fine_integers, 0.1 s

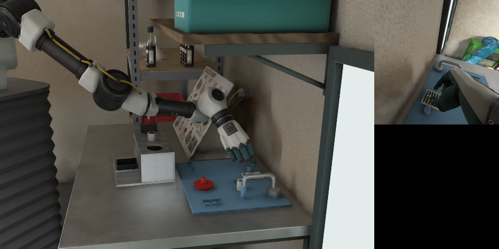R 333 -782 62, 30 -35 -88, -76 -65 0, 9, tips 15 30 125, 15 63 125, 6 44 74, -10 40 66, -21 39 60. Base. Camera -728 -1208 517, 81 51 -29, 53 -85 0
33288,-78165,6175,26076,-11976,6450,873,1474,2971,12469,1531,6310,12540,607,4380,7417,-983,4032,6649,-2125,3888,6005,0,0,0

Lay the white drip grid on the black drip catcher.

33330,-78219,4414,26085,-11981,6444,893,1459,2975,12471,1509,6366,12548,592,4376,7349,-986,3997,6610,-2110,3917,5937,5,-3,0
